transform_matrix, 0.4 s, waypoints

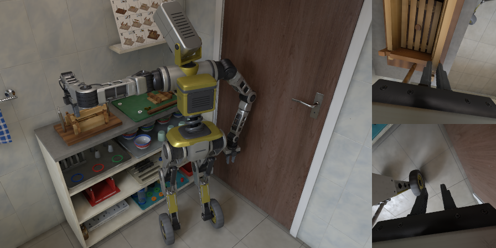R 81 -330 466, 0 0 -100, 0 -100 0, 30. L 217 573 966, 0 0 -100, -94 -34 0, 11. Base. Camera -1190 479 1743, 78 -30 -55, -35 -93 0
right matrix: 1.000 0.000 0.002 0.081 0.000 -1.000 -0.001 -0.330 0.002 0.001 -1.000 0.466; gripper: 0.030
left matrix: 0.342 -0.940 0.001 0.217 -0.940 -0.342 0.000 0.573 0.000 -0.001 -1.000 0.966; gripper: 0.011
base: 0.000 0.000 0.000

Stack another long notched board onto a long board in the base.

left matrix: 0.338 -0.941 0.000 0.218 -0.941 -0.338 0.000 0.573 0.000 -0.001 -1.000 0.961; gripper: 0.000
